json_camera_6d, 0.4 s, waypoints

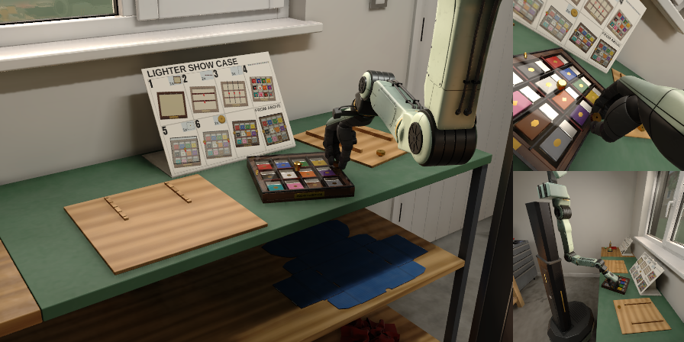R 218 -27 1521, -1 92 39, -35 -37 86, 15, tips 19 40 147, 31 74 149, 7 73 148, -13 52 68. Base. Camera 629, 1 -92 -40
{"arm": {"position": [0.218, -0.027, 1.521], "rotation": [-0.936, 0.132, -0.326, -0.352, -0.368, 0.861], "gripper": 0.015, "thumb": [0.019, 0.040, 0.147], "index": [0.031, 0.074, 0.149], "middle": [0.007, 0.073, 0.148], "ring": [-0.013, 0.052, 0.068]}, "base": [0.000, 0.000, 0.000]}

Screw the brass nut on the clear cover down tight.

{"arm": {"position": [0.216, -0.027, 1.522], "rotation": [-0.999, -0.027, 0.043, 0.050, -0.393, 0.918], "gripper": 0.000, "thumb": [0.023, 0.061, 0.140], "index": [0.029, 0.064, 0.146], "middle": [0.007, 0.067, 0.145], "ring": [-0.013, 0.052, 0.068]}, "base": [0.000, 0.000, 0.000]}
